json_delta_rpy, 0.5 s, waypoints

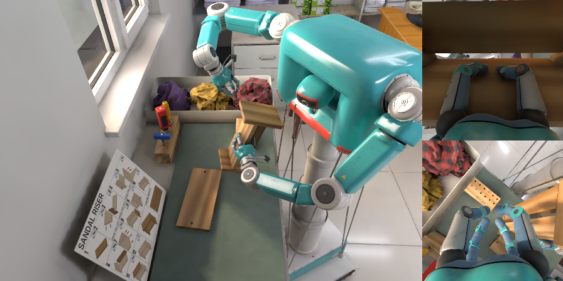R 240 -328 331, -49 4 -87, 51 82 -25, 18, tips 0 -16 123, 16 0 123, 0 16 123, -17 0 124. L 287 -174 213, -31 -95 5, -41 8 -91, 19, tips 0 18 121, 19 0 122, 0 -14 122, -13 0 122. Base. Camera 755 663 1090, -27 -68 -68, -90 43 -7

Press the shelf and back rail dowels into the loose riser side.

{"right": {"position": {"x": -39.2, "y": -58.8, "z": -120.0}, "rotation": {"roll": 0.6, "pitch": -8.8, "yaw": -0.1}, "thumb": {"thumb_x": 0.0, "thumb_y": -0.3, "thumb_z": 0.3}, "index": {"index_x": 0.2, "index_y": 0.0, "index_z": 0.5}, "middle": {"middle_x": 0.0, "middle_y": 0.0, "middle_z": 0.1}, "ring": {"ring_x": -0.3, "ring_y": 0.0, "ring_z": -0.1}}, "left": {"position": {"x": 30.8, "y": 29.6, "z": 40.0}, "rotation": {"roll": -16.6, "pitch": -34.2, "yaw": 6.9}, "grip": 0.03, "thumb": {"thumb_x": 0.0, "thumb_y": -29.6, "thumb_z": -21.7}, "index": {"index_x": -42.0, "index_y": 0.0, "index_z": -37.0}, "middle": {"middle_x": 0.0, "middle_y": 40.0, "middle_z": -40.0}, "ring": {"ring_x": 39.0, "ring_y": 0.0, "ring_z": -38.1}}}
